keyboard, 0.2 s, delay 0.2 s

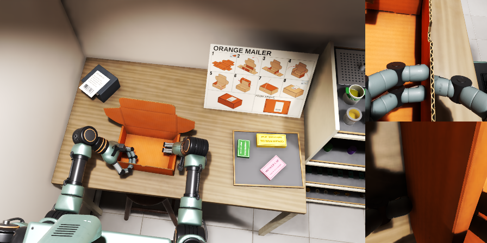R -39 1380 506, -35 90 26, -92 -38 9, 23, tips 0 -22 130, 12 19 130, -12 18 129. L -199 1342 435, 67 71 -23, -20 -13 -97, 0, tips 0 10 128, 12 -5 130, -12 -6 129. Base. Camera 1398, 0 91 42, 100 0 0

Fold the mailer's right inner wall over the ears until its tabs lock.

R> d4 r1 i1 j3 x14 middle 0 -2 -1
